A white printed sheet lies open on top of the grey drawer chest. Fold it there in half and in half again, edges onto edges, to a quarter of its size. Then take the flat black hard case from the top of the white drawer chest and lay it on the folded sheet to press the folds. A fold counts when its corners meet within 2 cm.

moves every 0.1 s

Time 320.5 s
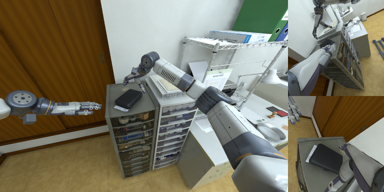C536 R485585384500600500421500561096t515468611i521624611m504625612r488626608l471621588e566564328 L423599332523597503425519436030t556396574i527356597m504347602r482355597l460376584e366536244 E485536

R544479468499519500500
R543480467500519500500
R543480467499519500500
R540482470499518499500
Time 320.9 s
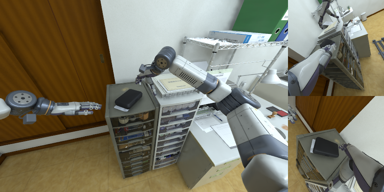C536 R500578373499600501437499578096t515468611i521624611m504625612r488626608l471621588e585563323 L423599332523597503425519436030t556396574i527356597m504347602r482355597l460376584e366536244 E485536

R534484476499515499500e528490487
R522490484499510499500e518491491
R510495493
hold
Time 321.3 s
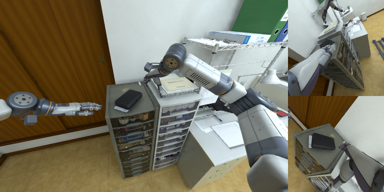C536 R510574366500600500450500587096t515468611i521624611m504625612r488626608l471621588e593561319 L423600332523597503425519436030t556396574i527356597m504347602r482355597l460376584e365536244 E485536

R499500501500500500500
hold
hold
hold
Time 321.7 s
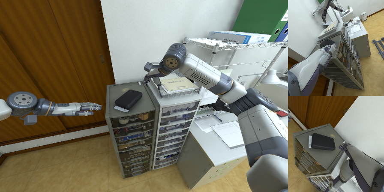C536 R510574366500600500450500587096t515468611i521624611m504625612r488626608l471621588e593561319 L423601332523597503425519436030t556396574i527356597m504347602r482355597l460376584e366536244 E485536

hold
R500501500
hold
hold
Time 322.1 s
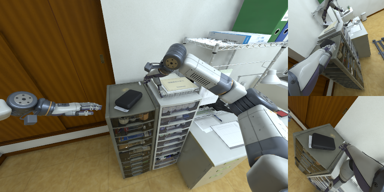C536 R510574366500600500450500587096t515468611i521624611m504625612r488626608l471621588e594561318 L423601332523597503425519436030t556396574i527356597m504347602r482355597l460376584e366536244 E485536

hold
hold
hold
hold
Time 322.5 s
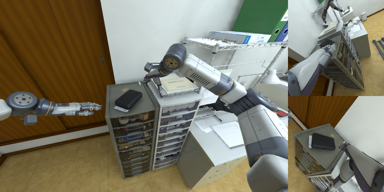C536 R510574366500600500450500587096t515468611i521624611m504625612r488626608l471621588e593561319 L423600332522597503425519436030t556396574i527356597m504347602r482355597l460376584e366536244 E485536

hold
hold
hold
hold
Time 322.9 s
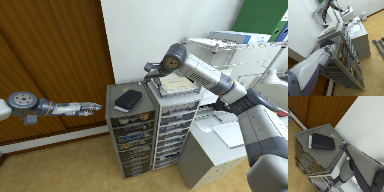C536 R510574366500600500450500587096t515468611i521624611m504625612r488626608l471621588e594561319 L423600332523597503425519436030t556396574i527356597m504347602r482355597l460376584e366536244 E485536

done
